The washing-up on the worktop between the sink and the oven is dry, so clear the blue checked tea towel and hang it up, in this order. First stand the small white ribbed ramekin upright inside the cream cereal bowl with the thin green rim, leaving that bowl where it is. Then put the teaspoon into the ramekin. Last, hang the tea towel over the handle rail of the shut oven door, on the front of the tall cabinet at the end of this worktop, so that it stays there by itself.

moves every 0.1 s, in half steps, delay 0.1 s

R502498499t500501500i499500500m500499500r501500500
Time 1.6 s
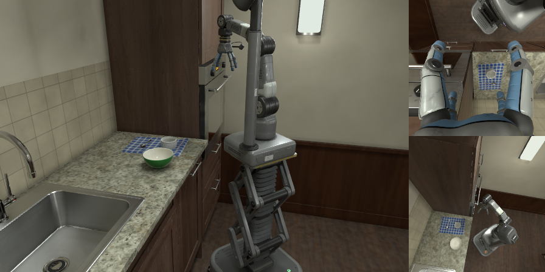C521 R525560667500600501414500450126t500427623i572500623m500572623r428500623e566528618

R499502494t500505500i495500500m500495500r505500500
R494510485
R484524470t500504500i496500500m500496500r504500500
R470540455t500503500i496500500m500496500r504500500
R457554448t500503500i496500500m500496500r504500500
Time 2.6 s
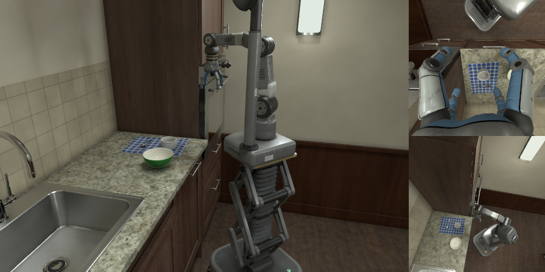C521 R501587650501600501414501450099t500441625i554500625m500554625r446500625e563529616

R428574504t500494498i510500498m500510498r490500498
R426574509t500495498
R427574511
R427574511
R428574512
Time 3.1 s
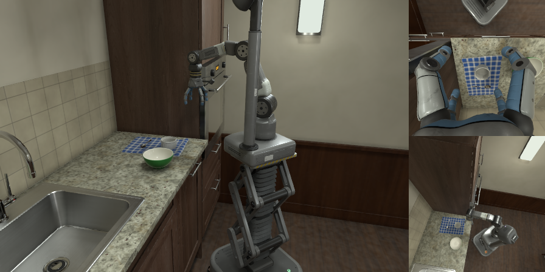C521 R483606652501600500414501450112t500437623i563500623m500563623r437500623e544535624

R428574512
R428574512
R427574511
R427574511
R425572512
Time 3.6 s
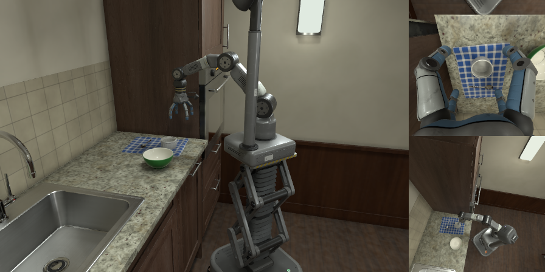C521 R462627654501600500414501450113t500437623i563500623m500563623r437500623e524551630

R429568512
R436564511
R451550509
R470532507
R486514503
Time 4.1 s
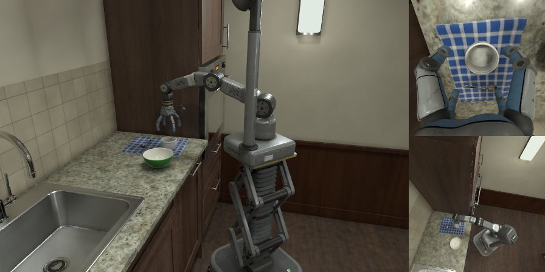C521 R446643657500600500414501450113t500437623i563500623m500563623r437500623e511574634

hold
R502498499
hold
hold
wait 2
R504494500
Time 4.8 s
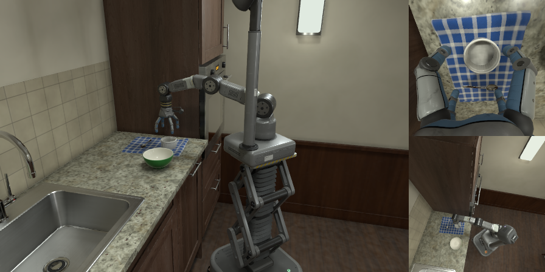C521 R446644657500600500414500450113t500437623i563500623m500563623r437500623e510576634

R506492499
hold
hold
hold
R505506493
R509516486498502501500
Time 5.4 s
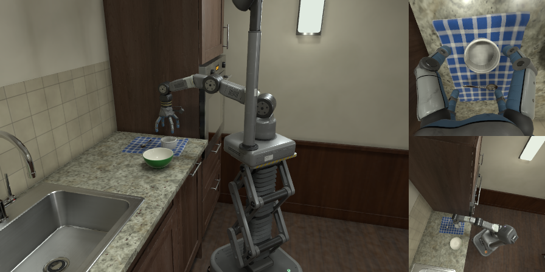C521 R446644656500600500414500450113t500437623i563500623m500563623r437500623e510574634

R511530481
R511542478
R508550485
R506552495500500500500
R504542498
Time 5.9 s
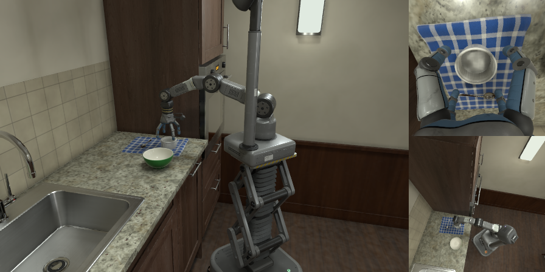C521 R448656652500600500413500450113t500437623i563500623m500563623r437500623e510575633

R504526500
R504510500
hold
R502498499
hold
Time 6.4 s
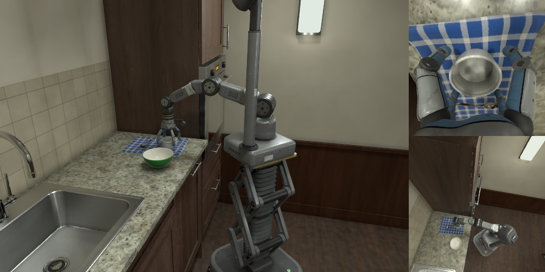C521 R448660653500600499413500450113t500437623i563500623m500563623r437500623e509577633

Rt500507500i494500500m500494500r506500500
Rt500513500i488500500m500488500r512500500
hold
Rt500507500i489500500m500489500r511500500
Rt500504500i488500500m500488500r512500500
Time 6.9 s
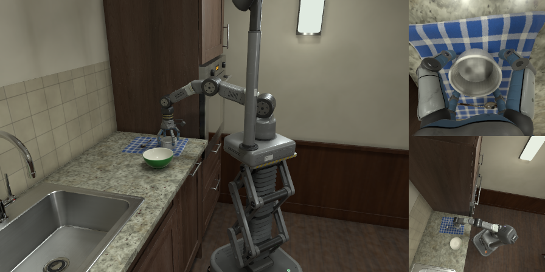C521 R448660653500600499413500450089t500449623i552500623m500552623r448500623e509577633

Rt500503500i488500500m500488500r499500500
Ri501500500m500501500r497500500
Rt500499500i493500499m500493499r509500499
Rt500506500i485500498m500484498r519500498
Rt500511500i478500497m500477497r524500497
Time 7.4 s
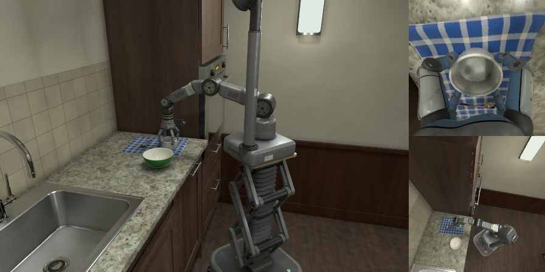C521 R448660652500600500413500450082t500450623i547500623m500546623r451500623e509578633

Rm500479497
Ri479500497
R504494498
R504484498
R502472499i479499497
R504450498
R504428494
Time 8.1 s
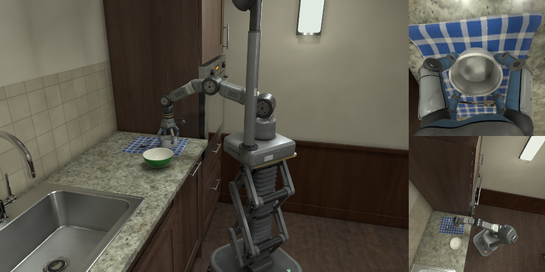C521 R448656652500600499413500450082t500450623i547500623m500546623r451500623e510574632

R502416479
R500420460
R496440435
R495462415
R494482402i479499497r522499497
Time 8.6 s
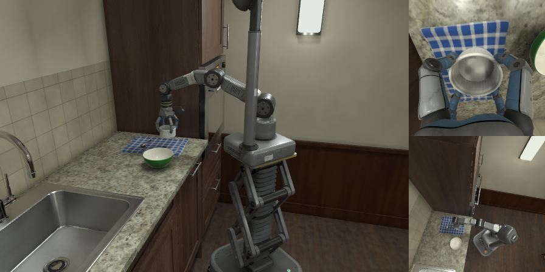C521 R446638639500600500413500450082t500450623i547500623m500546623r451500623e512564625

R494494400i479499497r522499497
R493500398i479498497r522499497
R493502398i479498497m501480497r522498498
R494502400i479498497m501480497r522498498
R493502403i479498497m501480497r522498497
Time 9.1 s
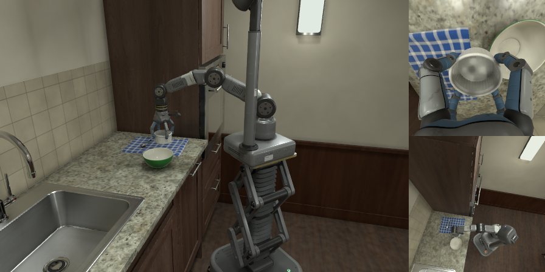C521 R444638611500600500413500450082t500450623i547500623m500546623r451500623e511564612

R494502409i479498497m501480497r522498497
R496502421i479498497m501480497r522498497
R499506449i479498497m501480497r522498497
R501512475i479498497m501480497r522498497
Ri479498497m501480497r522498497
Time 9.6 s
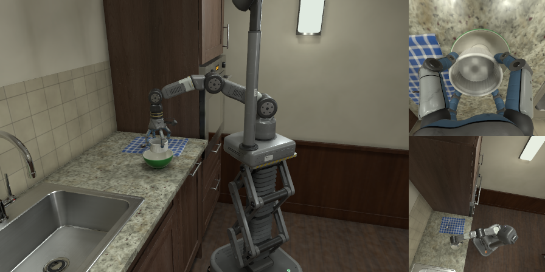C521 R442641594500600500413500450082t500450623i547500623m500546623r451500623e509568604

R504500498i479498497m501480497r522498497
Ri479497497m501480497r522497497
Ri479497497m501480497r522497497
R503498501i479497497m501480497r522497497
R503508501i479497497m501480497r522497497
R502524499i479497497m501480497r522497497
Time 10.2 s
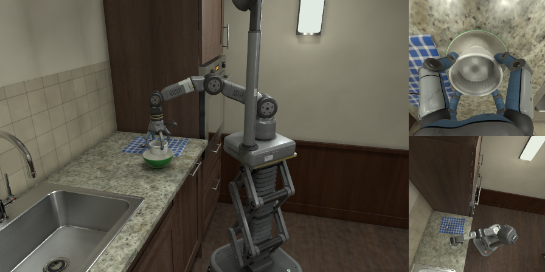C521 R442642594500600499413499450082t500450623i547500623m500546623r451500623e509569603

R499542498i479497497m501480497r522497497
R499552498i479497497m501480497r522497497
R500546500i479497497m501480497r522497497
R502532499i479497497m502480497r522497497
R502520499i479497497m502480497r522497497
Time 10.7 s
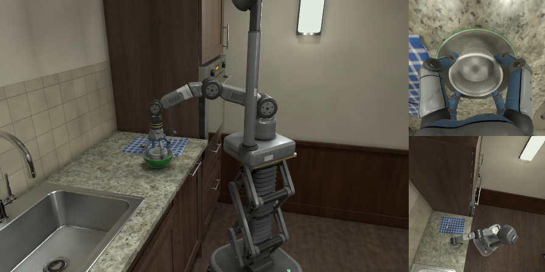C521 R441654594500600499413500450082t500450623i547500623m500546623r451500623e506575603

R504514500i479496497m502480497r522497497
R504506500i479496497m502480497r522496497
Ri479496496m502480497r522496497
R503498501i479496496m502480497r522496497
Ri479496497m502480497r522496497
Ri479496497m502480497r522496497
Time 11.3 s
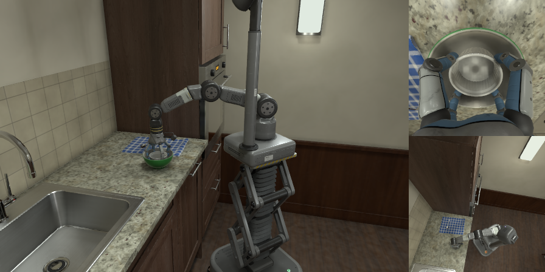C521 R441657594500600499413499450083t500450623i547500623m500546623r451500623e506577603

Ri479496497m502480497r522496497
Rt500505500i489498499m501490499r511498499
Rt500499500i499500500m500500501r500500501
Rt500498500i502500500m500502500r498500500
Rt500496500i504500500m500504500r496500500
hold
Rt500499500r498500500
Ri503500500m500503500
Ri502500500
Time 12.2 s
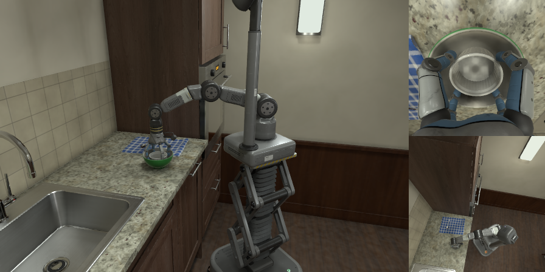C521 R441657594500600499413499450091t500447623i552500623m500552623r447500623e506577603

R504492498
R504482498
R503466501
R503448501
R504444500
R504458500
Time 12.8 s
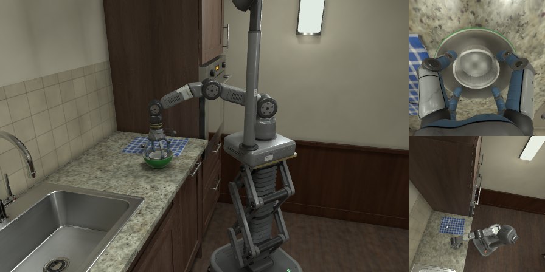C521 R441648594500600499413499450092t500447623i552500623m500553623r447500623e507572603

R504474498
R502488499
hold
hold
hold
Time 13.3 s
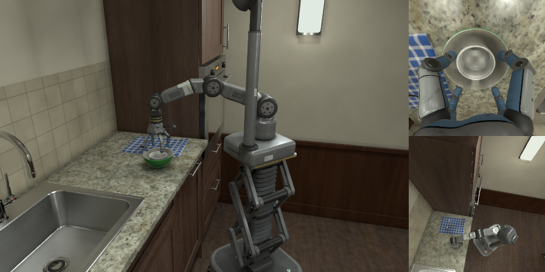C521 R441645594500600499413499450092t500447623i552500623m500553623r447500623e508571603

R507496514t500513500i488500500m500488500r511500500
R511496530
R516496557i488500500m500489500r511500500
R521496581i488500500m500488500r512500500
R526496599t500511500i488500500m500488500r512500500
R530498606t500512500i488500500m500488500r512500500
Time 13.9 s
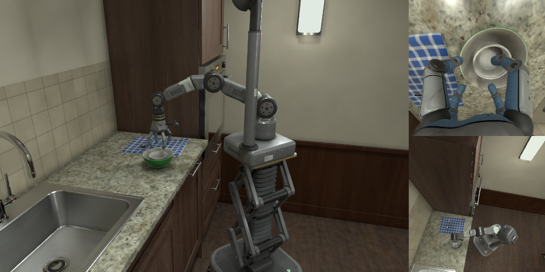C521 R444644608500600499413499450064t500460624i537500623m500538623r461500624e511564612

R530506606t500513500i488500500m500487500r513500500
R529518604i494500500m500493500r508500500
R526536599t500506498i492500498m500492498r508500498
R523550594t500505500i495500500m500495500r506500500
R522554586t500505499i493500498m500493498r507500498
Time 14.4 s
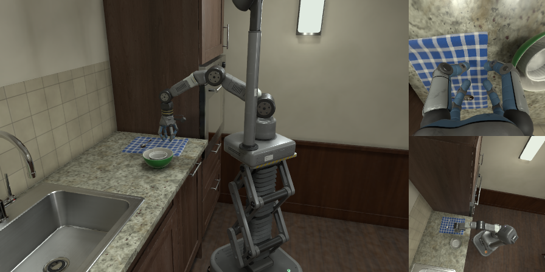C521 R451650636500600499413499450035t500476623i524500623m500524623r476500623e512565626

R521554575t500502500i498500500m500498500r502500500
R515550551t500504499i494500498m500494498r507500498
R510542529t500500501i501500501m500501501r499500501
R506534512
R504526503
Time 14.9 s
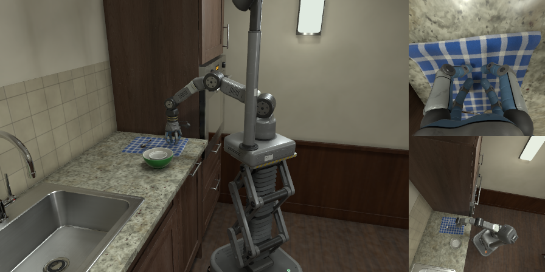C521 R455665651500600499413500450027t500479623i520500623m500520623r480500623e511572633

R502514499
hold
Rm500501500
Rt500500499
R504500498r499500500
R512498496
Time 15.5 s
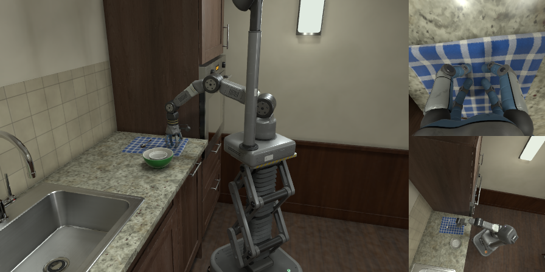C521 R455667651500600500413500450028t500479623i521500623m500521623r479500623e510574633

R521498493
R534498492r499500500
R545498488
R552498487i501500500
R550498488t500500501m500501501
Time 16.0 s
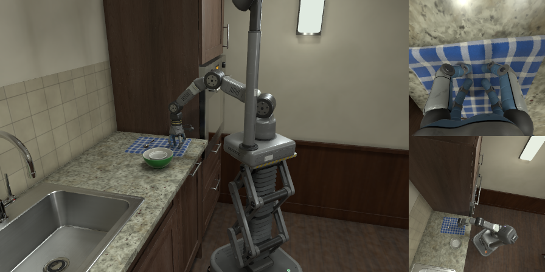C521 R463667649500600500413499450028t500479623i520500623m500521623r479500623e514566632

R537498490i502500501
R525498492i501500501
R513500495t500499500
hold
hold
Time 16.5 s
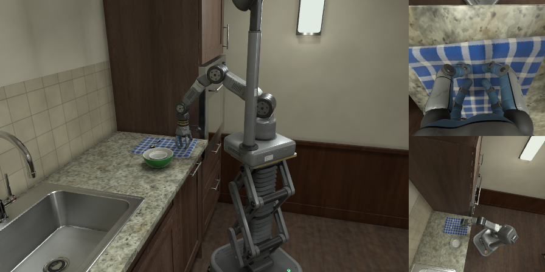C521 R469667648500600499413499450029t500479623i521500623m500522624r478500623e516562632

R500486500
R495470503
R483444506m500500499
R469426509502500504500
R443434516504500512500
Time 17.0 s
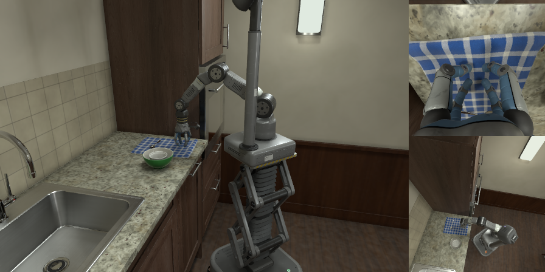C521 R466659649500600500413499450029t500479623i521500624m500522623r478500623e518558631

R419454521505498518500
R404476527505498522500
R400492529506498524500
R405498529506498524500
R415498523507500521500
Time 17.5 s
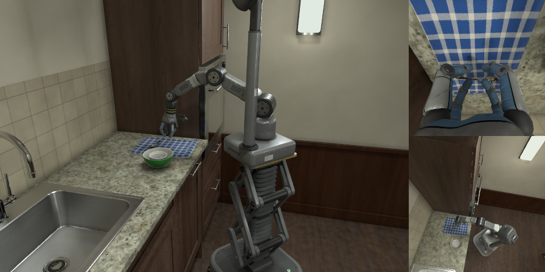C521 R439651656480598504416485448030t500479623i521500624m500522623r478500623e512571633

R439498518505500518500
R463498510504500512500
R485498506501500506500
hold
R503498501
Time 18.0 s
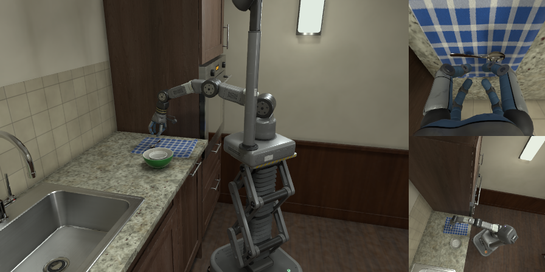C521 R429651659472596506417479448030t500479623i521500624m500522623r478500623e509580634

hold
hold
R503506496
R500518496
R500534496500502500500
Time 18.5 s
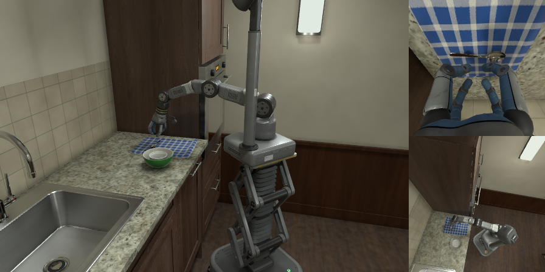C521 R429652659472596506417479448030t500479623i521500624m500522623r478500623e508581634

R499546494500504500500
R500544496500504500500
R501536497
R504526498
R504520498
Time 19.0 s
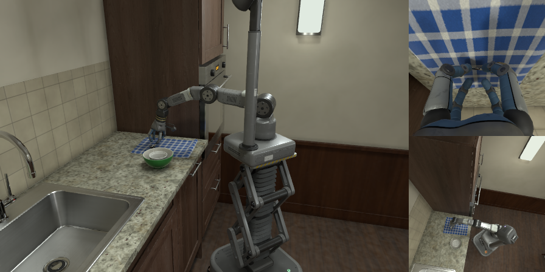C521 R428664658472596507416479450030t500479623i521500624m500522623r478500623e507589633

R504510498
hold
Ri500500499
hold
hold
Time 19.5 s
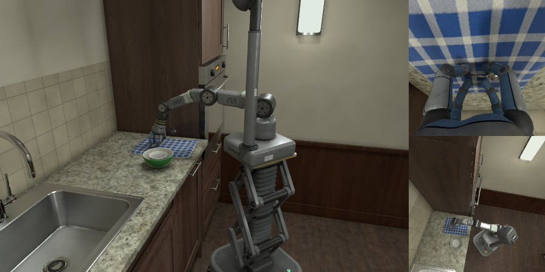C521 R428666658472596507416479450030t500479623i521500623m500522623r478500623e507590633

hold
Rt500505500i496500500m500496500r504500500
hold
R502498499t500505500m500496500r505500500
Rt500505500i496500500m500496500r505500500
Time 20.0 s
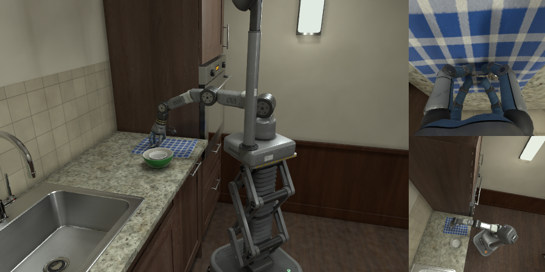C521 R428666658472596507416479450022t500483623i518500623m500518623r482500623e506591633

R504498500t500505500i496500500m500496500r505500500
Rt500505500i496500500m500496500r505500500
Rt500505500i496500500m500495500r505500500
Ri496500500m500495500r505500500
Rt500500499i495500500m500495500r501500500
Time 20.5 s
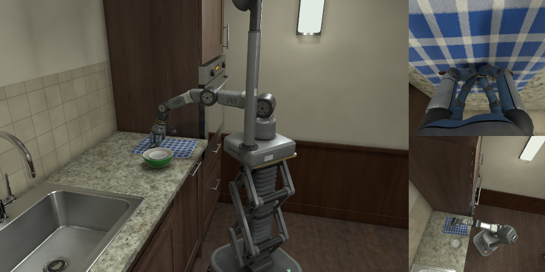C521 R428666658472596507416479450011t500489623i513500623m500514623r487500624e507590634

Rt500503498i497500498m500496498r505500497
Rt500510495i489500494m500488493r513500493
Rt500515492i482500488m500481487r521500487
Rt500515491i481500487m500479486r520500487
R504500498t500511493i487500491m500486491r517500489
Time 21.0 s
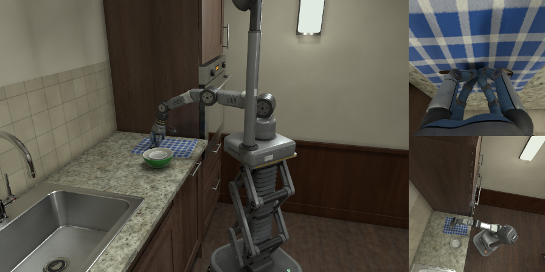C521 R428666658472596507416479450001t500493622i507500620m500507620r492500622e507590634

Rt500512493i486500491m500485491r518500488
R504502498t500513492i485500490m500484490r519500487
Rt500513491i484500489m500483489r520500486
R504502498
R504504498t500513492i485500490m500484490r519500487
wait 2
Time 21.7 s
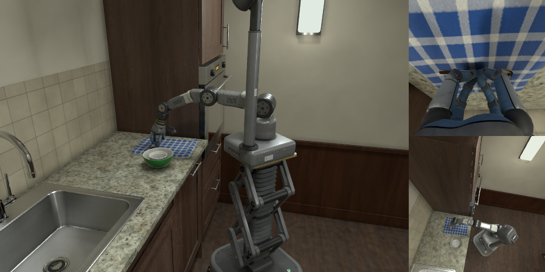C521 R428666658472596507416479450001t500493622i507500620m500507620r492500622e506591634

hold
R504502498501500497500
R504492498
R505480497
R504458498
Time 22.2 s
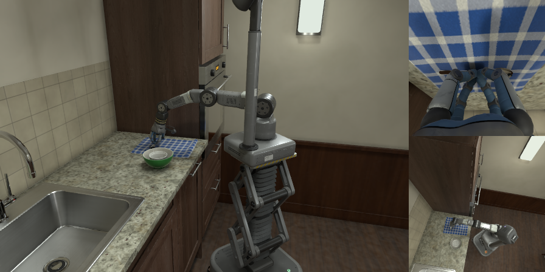C521 R428664658473596507416480450000t500493622i507500620m500507620r492500622e506590633

R504442500t500512492m500485490r518500488
R506448499i486500491
R504464500m500486491
R502482499
hold
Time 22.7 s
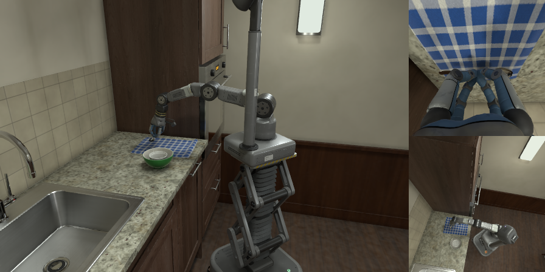C521 R428654658473596507416480450000t500493622i507500620m500507620r492500622e507584633

hold
R506488490502498499500
R510478479505496497500
R511464461512494494500
R514450443517490489500
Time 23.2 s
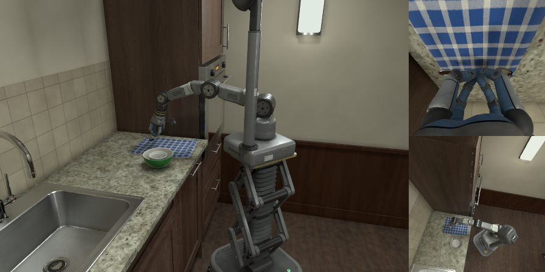C521 R429649652476596512417486446000t500493622i507500620m500507620r492500622e508578630

R515440429522488486500
R518436421524486485500
R520442416524486485500
R520456409525486483500
R522472403525486483500
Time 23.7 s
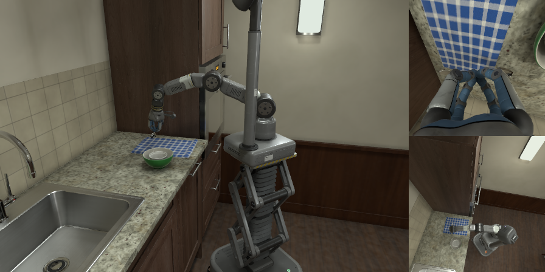C521 R433636632486595529424509436000t500493622i507500620m500507620r492500622e509568614

R522486399524488485500
R524496398522488486500
R525506400520488487500
R521518410519490488500
R517528428515492490500
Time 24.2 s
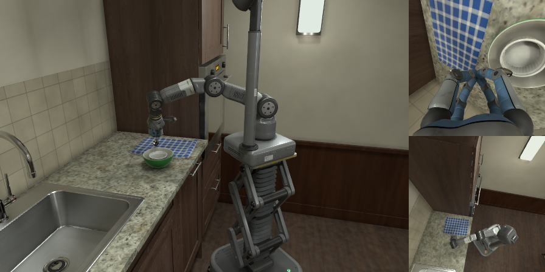C521 R439637604494587549434533432000t500493622i507500620m500507620r492500622e508573596

R511544456508494494500
R507556483
R503556496
R503548501500500500500
R503534501
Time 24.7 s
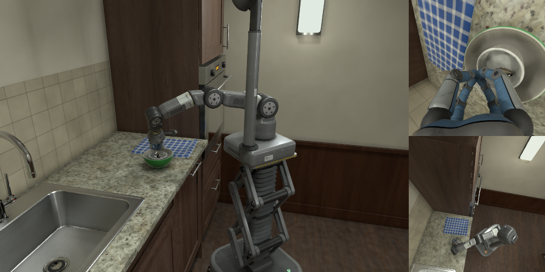C521 R440651600495586551436536432000t500493622i507500620m500507620r492500622e507583591

R504520500
R504508500
hold
R503498501
hold
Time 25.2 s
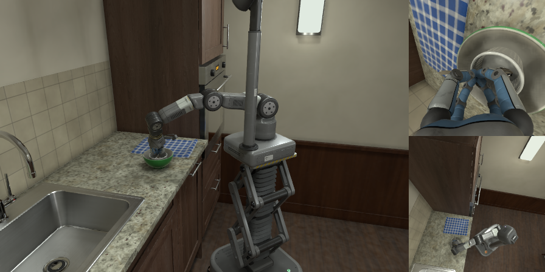C521 R440653600494586551436536432000t500493622i507500620m500507620r492500622e506584591

hold
Rt500511493r517500489
Rt500506496i492500495m500492495r511500493
Rt500495499i504500500m500503500r498500498
Rt500488501i512500503m500512503r489500501
Rt500487502i513500503m500513503r487500502
Rt500490502i511500503m500512503
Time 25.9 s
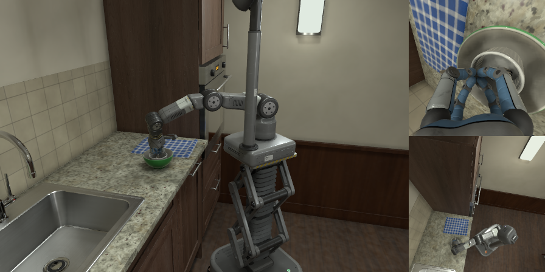C521 R440653600494586551436536432022t500482623i517500622m500517623r483500622e506584591

Rt500496501i505500501m500505501r495500501
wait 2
Rt500501500
R504496500
R504486494
R505474488
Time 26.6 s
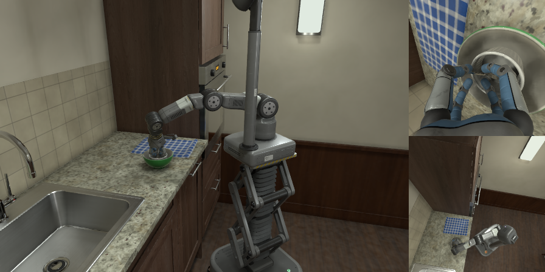C521 R440652599494586551436536432026t500480623i520500623m500520623r480500623e506584591

R509458482498504501500
R513444482495510503500
R521450501491520505500
R525464523488528506500
R526474534486530507500
